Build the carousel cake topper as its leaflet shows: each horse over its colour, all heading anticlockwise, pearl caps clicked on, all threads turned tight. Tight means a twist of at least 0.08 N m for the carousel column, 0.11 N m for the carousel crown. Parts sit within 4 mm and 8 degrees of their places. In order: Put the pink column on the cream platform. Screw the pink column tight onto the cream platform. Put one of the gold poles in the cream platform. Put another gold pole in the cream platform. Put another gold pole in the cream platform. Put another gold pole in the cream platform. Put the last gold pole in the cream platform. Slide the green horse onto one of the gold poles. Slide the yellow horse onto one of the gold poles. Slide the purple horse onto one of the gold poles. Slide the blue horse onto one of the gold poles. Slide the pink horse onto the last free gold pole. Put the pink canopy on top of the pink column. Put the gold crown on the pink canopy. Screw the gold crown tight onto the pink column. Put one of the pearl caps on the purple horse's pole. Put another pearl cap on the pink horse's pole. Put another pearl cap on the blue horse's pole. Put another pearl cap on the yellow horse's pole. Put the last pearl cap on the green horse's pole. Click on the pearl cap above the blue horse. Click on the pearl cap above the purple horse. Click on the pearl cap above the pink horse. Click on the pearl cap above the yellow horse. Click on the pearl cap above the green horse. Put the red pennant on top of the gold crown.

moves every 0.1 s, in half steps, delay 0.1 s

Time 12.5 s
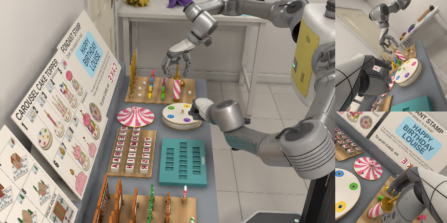C531 R519685631501600500400501491046t514519634i526582635m506582635r489544571e583634712 L534688548472589535525542413000t527415602i531381631m505456570r490459563e583628430

R502512501
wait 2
R503498499
Rt500501500i500499500m500499500
Rt501504500i500495500m500496500
hold
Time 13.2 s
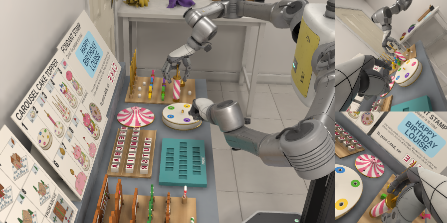C531 R519687631500600500400500491045t514520634i525581635m506582635r489544571e583635712 L534688548472589535525542413000t527415602i531381631m505456570r490459563e583628430

Ri500495500m500496500
Rt500503500i500495500m500496500
Ri500495500m500496500
Rt500503500i500495500m500496500
Rt500503500i500495500m500496500
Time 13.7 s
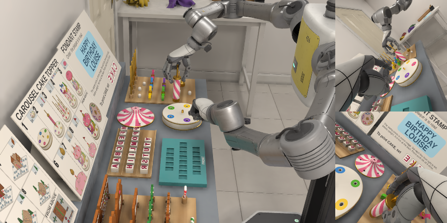C531 R519687631500600500400500491033t514525634i526572635m506575635r489544571e583635712 L534688548472589535525542413000t527415602i531381631m505456570r490459563e583628430

Ri500495500m500496500
Rt500503500i500495500m500496500
Rt500503500i500495500m500496500
Rt500503501i500495500m501496501
Rt500499501i500500499m501496501
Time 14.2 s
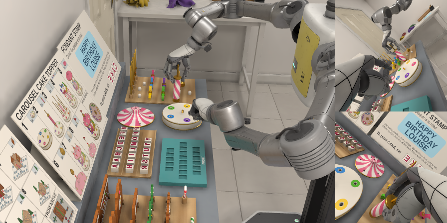C531 R519687631500600500400500491024t515528634i526566636m506569635r489544571e583635712 L534688548472589535525542413000t527415602i531381631m505456570r490459563e583628430

Rt500501500i500498499m501500500
Rt501509498i499495499m500498498
Rt502515496i499493498m499496497r500500497
R502496501t501515496i499492498m499494497
R502476501t501514497i498491498m499493498r500500497
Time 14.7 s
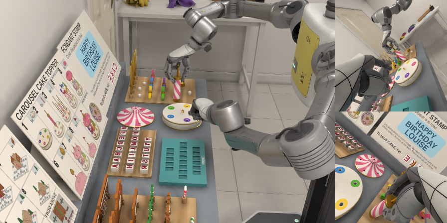C531 R519687631500600500400500491021t515529634i526565636m507568635r489544570e583635712 L534688548472589535525542413000t527415602i531381631m505456570r490459563e583628430

R504456497500498500500t501513497r500500497
R506452483500488500500t501514497i498491497r500500497
R512460463500476500500t501514497i499492497r500500497
R517464430500460500500t501516496i499491497r500501497
R524464400500446500500t502518495m500493497r500501497
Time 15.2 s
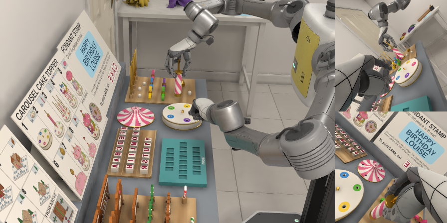C531 R520678626500600500402500480020t515529634i526564636m506567635r489544565e580630710 L534688548472589535525542413000t527415602i531381631m505456570r490459563e583628430

R523476379500438500500t502519494i498490496m500492496r500501497e435520447
R518488377498438499500t502519494
R510500397498454499500t502519494r500501498
R504504430498474499500t501519495
R502504465t501518495r500502499
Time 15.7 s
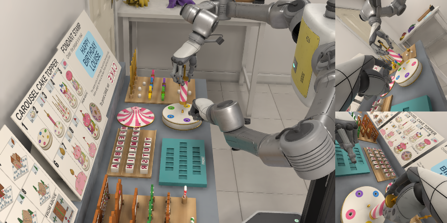C531 R524675599501600501421501438020t515530634i526565635m507567635r489545561e565635697 L534688547472589535525542413000t527415602i531381631m505456570r490459563e583628430

R504500488497496501500t501518495
Rt501519495
Rt501519495
Rt501519495
Rt501519495
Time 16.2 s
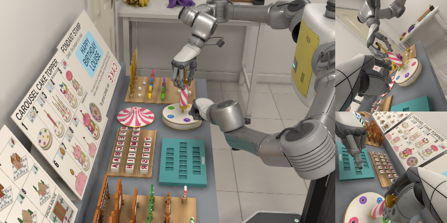C531 R524675596501600499423500436020t515530634i526564635m507567635r489547560e564635696 L534688548472589535525542413000t527415602i531381631m505456570r490459563e583628430

R502502501t501519495
R502506501t501519495 L504498502
R502508501497500501500t501519495
R501508498t501519495
R501510498t501519495
R502510501t501519495
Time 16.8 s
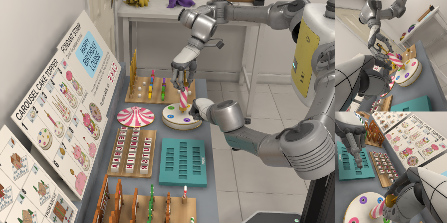C531 R524677595500600498423499436020t515530634i526564635m507567635r489547560e565637696 L534688548472589535525542413000t527415602i531381631m505456570r490459563e583628430

R502510501t501519495
R504510502t501519495
R504508502t501519495
Rt501519495
Rt501519495
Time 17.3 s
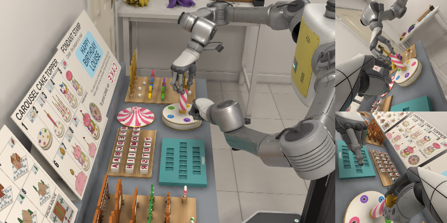C531 R524680595500600498423499436020t515530634i526564635m507567635r489547560e565638696 L534688548472589535525542413000t527415602i531381631m505456570r490459563e583628430

R503502499t501519495
Rt501519495
R503502499500520500500t501516495i498491497m500493497
R503502499501564498500t501515496i498492498m500494498
R503502499499600497500t501513496e454516441
R503502499501614498500t501512497i498492498m500494498
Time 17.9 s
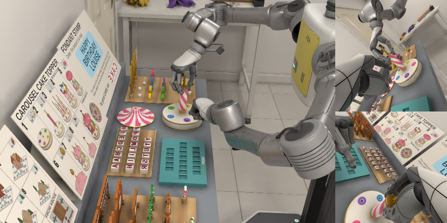C531 R524680596501600498409500459020t515530634i526565636m507567635r489547560e563638694 L534688548472589535525542413000t527415602i531381631m505456570r490459563e583628430

R504502497501616498500t501512497m500495498e429492401
R505502498504618497500t501511498i499493498e422448393
R506502496504618497500t500511498e426420390
R506502496504616497500t500510498e436396391
R504502497504616497500t500510498m499494499e451394397 Le497500501
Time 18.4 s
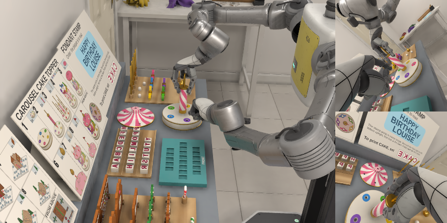C531 R524680596500600496424502565020t515531634i527566636m507569635r489547560e544626666 L534688548472589535525542413000t527415602i531381631m505456570r490459563e583628431

R504500497505618496500t500509498e467412407 Le496500503
R504500497503618495500t500508498e478440419
R504502497500616496500t500508498m500493498e487448437
R505502498500616496500t500508498e493446452
R505502498499616497500t500507498e498446465
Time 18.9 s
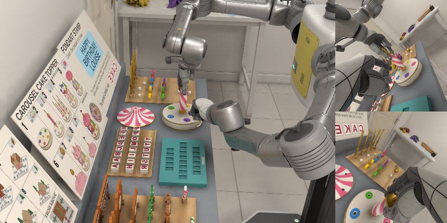C531 R524680596500600498516502599020t515531634i527566636m507569636r489547560e539608649 L534688548472589535525542413000t527415602i531381631m505456570r490459563e583628430

R504502497499616497500t500508498e502446474
R504500497499616497500t500508498e505464496
R502500496497616496500t500508498
R502502496496616498500t500508498e506526550
R503502499496618498500t500508498
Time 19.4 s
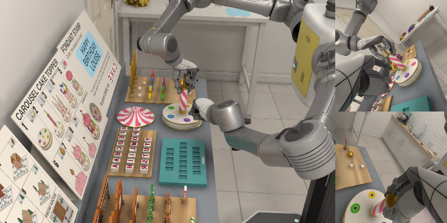C531 R524680596500600499592500538020t515531634i527566636m507568636r489547560e540602651 L534688548472589535525542413000t527415602i531381631m505456570r490459563e583628430

R502502496496618498500t500508498
R502502496497618496500
R502500496496616498500
R500500496498616499500
R499500497498618499500
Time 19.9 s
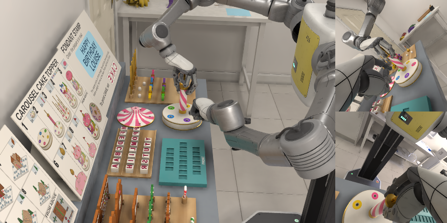C531 R524680596500600499586500450020t515530634i527565636m507567635r489547560e546605669 L534688548472589535525542413000t527415602i531381631m505456570r490459563e583628430

R499502497496618498500
R499502497496618498500
R498500499498616499500
R500502500498616499500
R501500498497602501500
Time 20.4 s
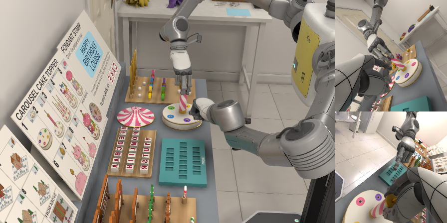C531 R524680595501600500502500400020t515529634i527564636m507567635r489547560e558598688 L534688548472589535525542413000t527415602i531381631m505456570r490459563e583628430

R501500498496572500500t501511498m500497499e507400459
R502500501497540501500
R502500501500518500500
R502500501
hold
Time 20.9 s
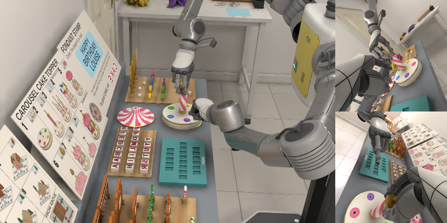C531 R524680595501600498457499410020t515529634i526564636m507567635r489547560e561578681 L534688547472589535525542413000t527415602i531381631m505456570r490459563e583628431

R502500501499500502500
hold
hold
R502498501
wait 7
Rt501508498i498495498
Rt500503500i499498500m500499500
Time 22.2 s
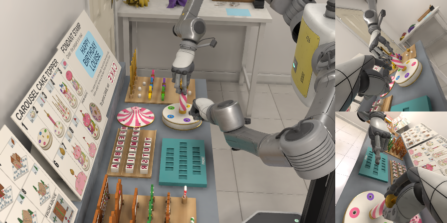C531 R524680595500600498457498410020t515529634i527564636m507567635r489547560e561577681 L534688548472589535525542413000t527415602i531381631m505456570r490459563e583628430

Rt500499500i500501500m500501500
hold
Rt500499500i500501500m500501500
Ri500501500m500501500
Rt500497500i500503500m500503500
Rt499494500i500508500m500508500r500499503
Ri500510500r500497507
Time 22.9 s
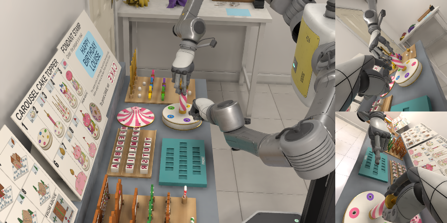C531 R524680595500600498457498410027t514525634i526568636m507570635r489547560e561577681 L534688548472589535525542413000t527415602i531381631m505456570r490459563e583628430

Rt500498500r500497507
Rt500502500i499503500r500498507
Rt501503500
R504500502500492500500t501503500r500500503
R504500500500456500500
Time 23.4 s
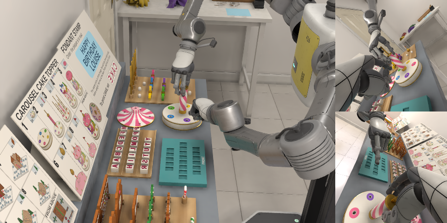C531 R524680595500600498457498410037t514523634i526576636m507576636r489543570e561577681 L534688548472589535525542413000t527415602i531381631m505456570r490459563e583628430

R502502501499418502500r500500501e488624550
R500502504499394502500i500500499
R499500502497386501500
R501498498497384501500
R504498497499382502500
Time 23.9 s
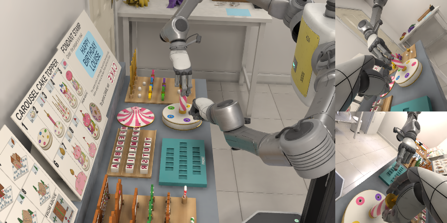C531 R524681596500600498534498406035t514525634i525576635m507576636r489544571e554602684 L534688548472589535525542413000t527415602i531381631m505456570r490459563e583628431

R504498497501382503500
R504498497501384503500
R503498499502384501500
R503498499502384501500e460484390
R503498499503384504500
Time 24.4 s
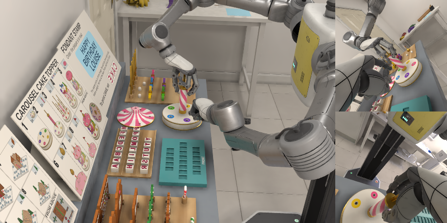C531 R524681595500600497595499470035t514525634i525576635m507576636r489544571e545606667 L534688548472589535525542413000t527415602i531381631m505456570r490459563e583628430

R503496499503384504500
R502496501503384504500
R504498502503384504500e492464428
R504498502503382504500
R504498502503382504500
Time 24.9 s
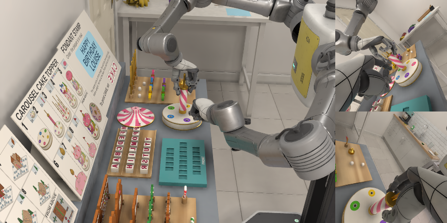C531 R524681595501600496569502573035t514525634i525576635m507576636r489544571e540597645 L534688547472589535525542413000t527415602i531381631m505456570r490459563e583628430

R502496501502384505500
R502496501502384505500
R502496501502384505500
R504498502501384503500e516452513
R504498502501384503500e517466538
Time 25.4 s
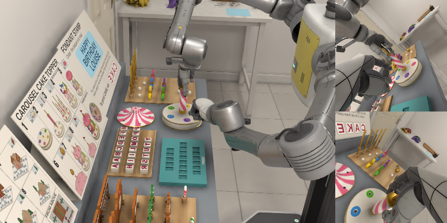C531 R524681595501600498473502596035t514525634i525576635m507576636r489544571e543586644 L534688547472589535525542413000t527415602i531381631m505456570r490459563e583628431

R504496502500384504500
R502498501498384504500
R501496503498384504500
R504496502498382504500e541478592
R504496502498382504500
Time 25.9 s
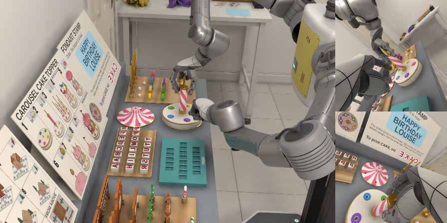C531 R524681595501600498404501527035t514525634i525576635m507576636r489544571e550579662 L534688547472589535525542413000t527415602i531381631m505456570r490459563e583628431

R505498503498384504500e549486590
R504498505496388503500
R503496504499412502500
R501492503501444503500
R502494501502474501500
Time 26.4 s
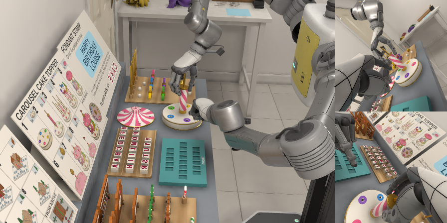C531 R524681595500600500416500446035t514525634i525576635m507576636r489544571e558575675 L534688548472589535525542413000t527415602i531381631m505456570r490459563e583628430

hold
R502498501498498499500
hold
hold
hold
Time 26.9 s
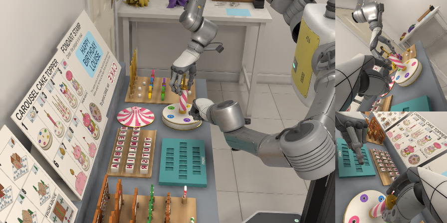C531 R524680595500600500423500436035t514525634i525576635m507576636r489544571e559573675 L534688548472589535525542413000t527415602i531381631m505456570r490459563e583628430

hold
Rt501504500i500498500m500496500
Rt501506500i500496500m500494500
hold
Rt500501500i500496500m500494500
Ri500496501m500494500
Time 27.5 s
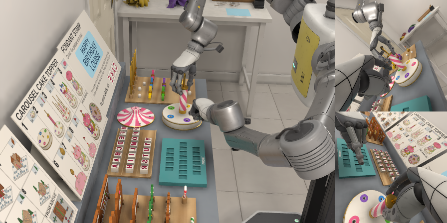C531 R524680596500600500423500436027t515529635i525572635m507571636r489544571e559573675 L534688548472589535525542413000t527415602i531381631m505456570r490459563e583628430

Ri500496500m500494499
Ri500495500m500500499
Ri500494499
Ri500495500
Rt501504500i500499500m500498500
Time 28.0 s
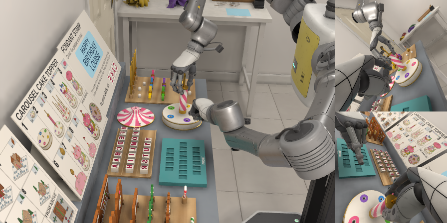C531 R524680595500600500423500436024t515527635i526567636m507568635r489544571e559573675 L534688547472589535525542413000t527415602i531381631m505456570r490459563e583628430

Rt501509498i499498499m500496499r500500499
Rt501508498m500497499r500500497
R505500503500520500500t501508498i499496499m500497499e493510496
R504500502500564500500r500500497
R503500499500600500500t500508498i499495498m500496498r500500497e459534461
R503500499501616503500t500509498i499494498m500495498r500500497
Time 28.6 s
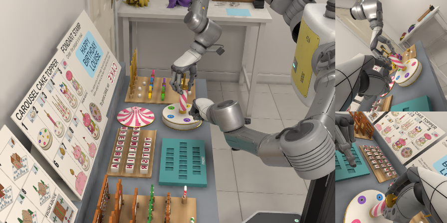C531 R524680596501600500408501460022t515529634i526567636m507568635r489544568e558575675 L534688548472589535525542413000t527415602i531381631m505456570r490459563e583628430

R503498499502618501500t501510498r500500497e448520404
R504498500502618501500t501510498r500501497
R504498500502616501500t500510497m500495498r500501497
R504498500502616501500t500510498r500501497
R504500500503616499500t500509498r500501498e469536424
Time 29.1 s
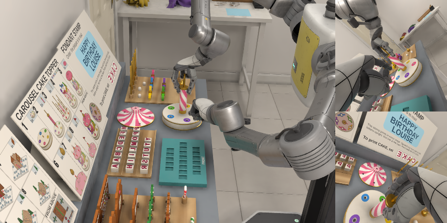C531 R524680596500600499425500566021t515530634i526567636m507568635r489545562e545583651 L534688547472589535525542413000t527415602i531381631m505456570r490459563e583628431

R504500500503616499500t500509498m499494498r500501498
R505498498501618498500t500509498r500502499
R504498500500616500500t500509498
R504500500500616500500t500508498i499493498e489530477
R504500500500616500500t500508498e493524487
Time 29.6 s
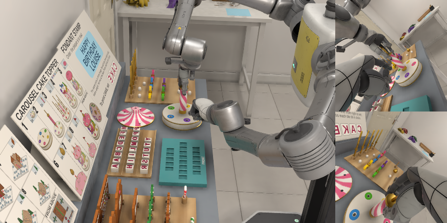C531 R524680596499600500507500600021t515531634i526568636m506568635r489547560e541591643 L534688548472589535525542413000t527415602i531381631m505456570r490459563e583628431

R504498497498616499500t500508498m500494498
R503500499498616499500t500508498
R503500499498616499500t500508498
R502500501497616501500t500508498e506530559
R503500499497616501500t500508498
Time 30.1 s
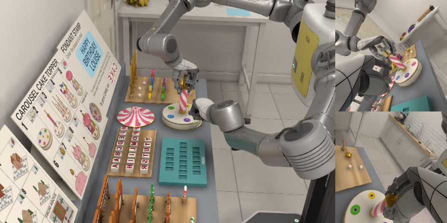C531 R524680596500600501589500545021t515531634i526568636m507568635r489547560e540599647 L534688548472589535525542413000t527415602i531381631m505456570r490459563e583628430

R503498499497616501500t500508498i498492498e519530586
R503498499497614501500t500508498
R502500501497614501500t500509498
R502500501497616501500t500509498i499493498
R500498500497616501500t500510498i499494498
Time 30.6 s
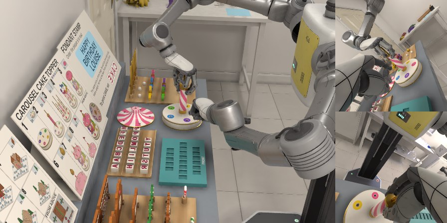C531 R524680596500600501585501447021t515530634i526567636m506567635r489547560e546604668 L534688548472589535525542413000t527415602i531381631m505456570r490459563e583628430

R500498500497616501500t500510498
R502500501497616501500t500510498m500496498
R502500501498616504500t500510497e546440546
R502500501498614504500t500510497
R503498499498600504500t500510498
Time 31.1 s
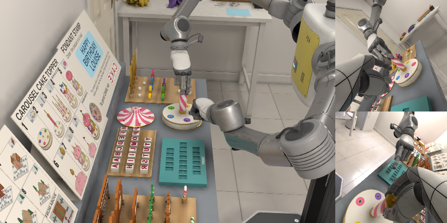C531 R524681596500600501497501400021t515529634i526566635m507567635r489547560e558596687 L534688548472589535525542413000t527415602i531381631m505456570r490459563e583628430

R503498499497570501500t500510498m500496499
R502498501499538502500t500510498
R504498502t500511498
R504498502502504501500t500511498
Rt500511498
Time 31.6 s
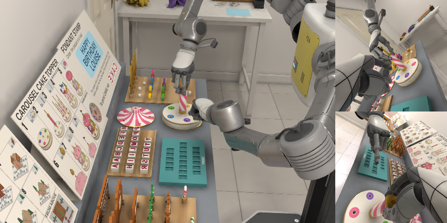C531 R524681595500600500454500411021t515529634i526566635m507567635r489547560e560574678 L534688548472589535525542413000t527415602i531381631m505456570r490459563e583628431

Rt500511497
Rt500506499i499497499m500498499
Rt500501500i500499500m500499500
Rt500499500i500501500m500501500
Rt500499500
Rt500499500i500501500m500501500
Rt500499500i500501500m500501500
Rt499496500i500505500m500505500
Rt499495500i500508500m500508500r500498505
Rt500497500r500497507
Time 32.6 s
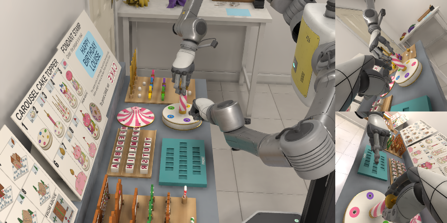C531 R524680595500600500454500411029t514525635i526570635m507571635r489547561e560574678 L534688548472589535525542413000t527415602i531381631m505456570r490459563e583628430

Rt500501500m500503500r500497507
Rr500499506
hold
R503500499500478500500e498544530 L501508507501502498500
R503500499500436500500r500500501 L497524519499504493500
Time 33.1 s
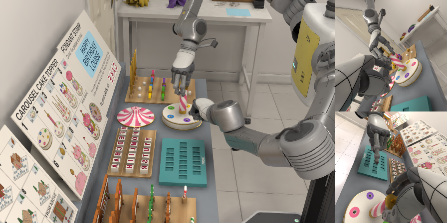C531 R524680595500600501455500411035t514525635i526576636m507576635r489544570e560576680 L534688548472589535525542413000t527415602i531381631m505456570r490459563e583628431

R502500505500400500500e485644560 L492540529496504489500
R497500510498386499500 L487546538496504487500
R500500504496384498500 L490548538497506487500
R504498497498384499500 L492548534497506487500
R505496496501382498500 L494548530497504487500
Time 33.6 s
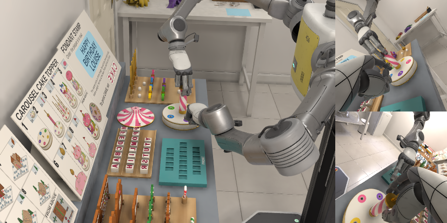C531 R524681596499600500541500409035t514525635i526576636m507576635r489544571e553602683 L531699556483592534525538411000t527415602i531381631m505456570r490459563e571633439

R505496496501382498500 L494546529497504487500
R503498499501382498500 L494538526497504492500
R503500499503384499500e456496392 L495528518
R503498499504384502500e464476390 L501520512
R504498497504382502500 L503518508
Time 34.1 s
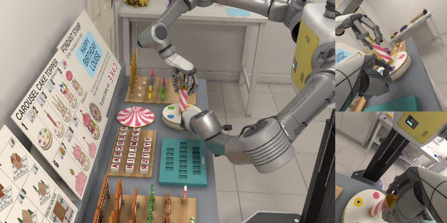C531 R524681596500600499599500488035t514525635i526576636m507576635r489544571e542603659 L530709562491594533525534409000t527415602i531381631m505456570r490459563e564638446

R504496500504382500500 L502514505
R504498502504382500500 Li500501500
R501498503504384502500e495466435
R501500503502384501500 L502504505i500504501
R501498503502382501500
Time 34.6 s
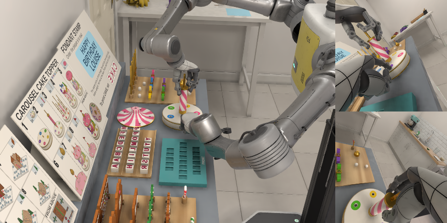C531 R524681595500600499562501579035t514525635i526576636m507576635r489544571e540595643 L530711562491593535525536410000t527415602i531379630m505456570r490459563e565641446

R501498503502382501500 Li500504502
R501496503502382501500e512450490
R504496502502384501500 Li500504502
R503498504502384501500 Li500505502
R503498504501384503500e518474545
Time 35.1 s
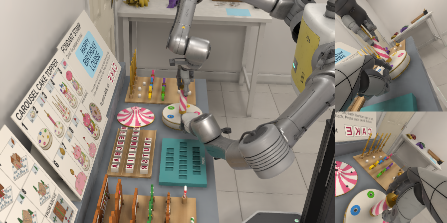C531 R524681595501600500464501593035t514525635i526576636m507576635r489544571e543584643 L530711562490593535525536410000t527415602i531380630m505456570r490459563e565641446

R501498503499384502500
R503498504499382502500 Li500505502
R503498504500382500500
R504498502500384500500e541480595 Li500505502
R504498502497384501500
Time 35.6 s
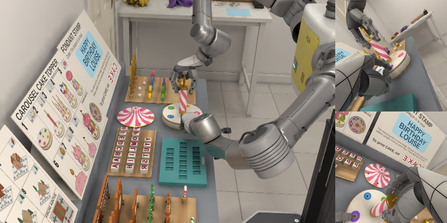C531 R524681595501600501404500527035t514525635i526576636m507576635r489544571e549579658 L530711562491593535525536410000t527415602i531380631m505456570r490459563e565641446

R503496504497384501500e550480586 Li500506502
R502496505497398501500
R501496503497428501500
R501496503496460500500
hold
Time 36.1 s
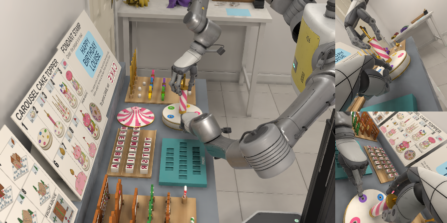C531 R524680595499600501421500439035t514525635i526576636m507576635r489544571e559573675 L530711563490593535525536410000t527415602i531381631m505456570r490459563e565641446

R502498501498496499500
hold
hold
Rt501505500i500496500m500497500
Rt501507500i500494500m500495500 Li500506503
